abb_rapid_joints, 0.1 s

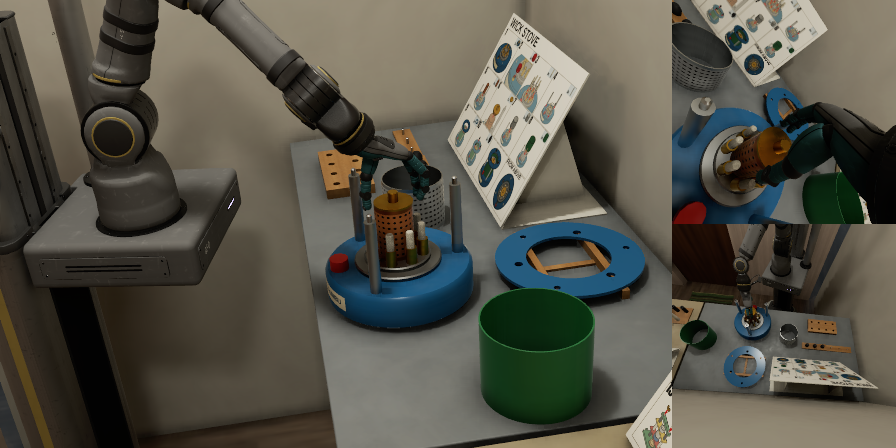R joints -8 13 -26 121 62 32 -90, 480 -37 166, 1 -1 -100, 91 42 1, 69, tips 13 -1 104, 20 80 106, 5 80 106. Torso joints 566. Base. Camera 613 -1189 734, -17 87 -46, 99 14 -10
MoveAbsJ [-8.5,12.8,-25.6,120.6,62.2,31.5,-90.2], vmax, fine, tool0;
g_MoveTo 69.0;
Set_thumb [12.8,-1.5,104.5];
Set_index [19.7,80.2,105.6];
Set_middle [5.1,80.1,105.5];
Set_torso [566.1];
Set_base [0.0,0.0,0.0];

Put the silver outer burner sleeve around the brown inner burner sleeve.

MoveAbsJ [-17.6,13.6,-35.5,120.1,63.7,33.7,-90.5], vmax, fine, tool0;
g_MoveTo 69.4;
Set_thumb [12.7,-1.5,104.5];
Set_index [19.6,80.2,105.7];
Set_middle [5.1,80.3,105.5];
